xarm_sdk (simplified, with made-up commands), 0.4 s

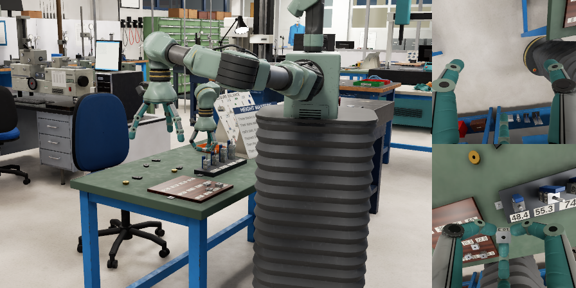R 460 -244 100, 0 0 -100, -91 -41 0, 26, tips 0 -22 133, 18 10 132, -18 10 132. L 424 420 304, 0 0 -100, 0 -100 0, 142, tips 0 82 147, 71 -41 147, -71 -41 147. Base. Camera -39 1744 582, 22 -95 -22, -97 -22 1
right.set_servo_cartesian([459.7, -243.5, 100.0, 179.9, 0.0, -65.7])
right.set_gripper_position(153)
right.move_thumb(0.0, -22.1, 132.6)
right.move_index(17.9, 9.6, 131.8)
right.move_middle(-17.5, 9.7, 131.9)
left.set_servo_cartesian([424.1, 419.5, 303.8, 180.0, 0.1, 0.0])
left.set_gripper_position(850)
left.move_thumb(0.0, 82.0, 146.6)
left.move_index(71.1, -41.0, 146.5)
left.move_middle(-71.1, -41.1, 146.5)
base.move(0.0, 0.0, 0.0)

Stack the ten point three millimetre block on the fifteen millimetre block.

right.set_servo_cartesian([445.9, -338.6, 98.8, 179.8, 0.1, -52.4])
right.set_gripper_position(63)
right.move_thumb(0.0, -19.9, 131.6)
right.move_index(16.4, 7.4, 130.5)
right.move_middle(-15.9, 8.7, 130.9)
left.set_servo_cartesian([424.1, 418.9, 304.0, 180.0, 0.1, 0.0])
base.move(-0.2, -0.1, 0.0)
